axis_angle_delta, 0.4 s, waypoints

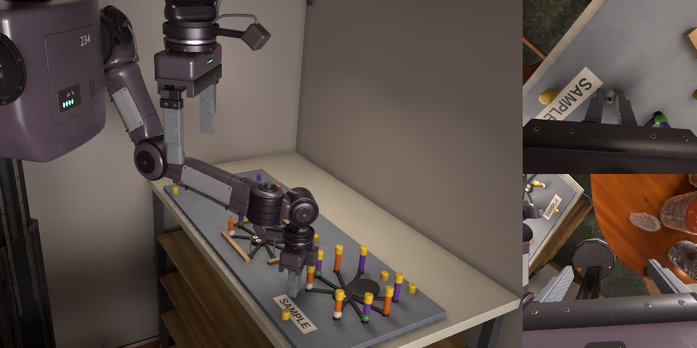R 454 -235 497, 0 0 -100, 0 -100 0, 110. L 561 115 30, 0 1 -100, 11 99 1, 17. Base. Camera 694 -865 745, -20 89 -40, 97 24 4

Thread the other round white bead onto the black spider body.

right position: 0.0 0.0 0.0; rotation: -0.72 0.69 -0.03 0.1
left position: -0.3 0.3 0.6; gripper: 0.0
base: 0.0 0.0 0.0
